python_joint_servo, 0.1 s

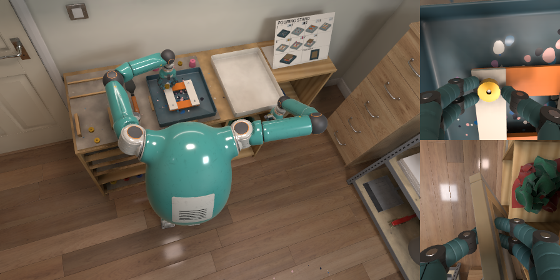R joints 106 119 -123 114 93 -51 -3, 302 -528 -14, 1 0 -100, 96 27 1, 9, tips 0 -13 144, 12 13 145, -12 12 145. L joints 103 42 -73 86 -92 89 -20, 536 65 72, 0 1 -100, 9 -100 -1, 27, tips 0 23 146, 12 -22 147, -12 -22 147. Torso joints 422. Base. Camera -519 127 1476, 44 -17 -88, -12 -98 13
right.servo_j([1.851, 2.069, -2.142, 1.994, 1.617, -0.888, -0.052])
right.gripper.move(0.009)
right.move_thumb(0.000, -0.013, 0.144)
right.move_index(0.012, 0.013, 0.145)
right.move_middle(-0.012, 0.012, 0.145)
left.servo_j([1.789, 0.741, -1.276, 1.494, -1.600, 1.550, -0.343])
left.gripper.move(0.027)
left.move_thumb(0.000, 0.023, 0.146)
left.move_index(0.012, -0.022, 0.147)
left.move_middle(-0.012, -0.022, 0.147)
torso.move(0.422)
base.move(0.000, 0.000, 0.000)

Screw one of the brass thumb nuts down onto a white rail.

right.servo_j([1.850, 2.069, -2.142, 1.995, 1.613, -0.886, -0.049])
right.gripper.move(0.000)
right.move_thumb(0.000, 0.006, 0.135)
right.move_index(0.012, -0.006, 0.137)
right.move_middle(-0.012, -0.002, 0.139)
left.servo_j([1.795, 0.741, -1.287, 1.490, -1.593, 1.538, 0.155])
left.gripper.move(0.028)
left.move_middle(-0.012, -0.021, 0.147)
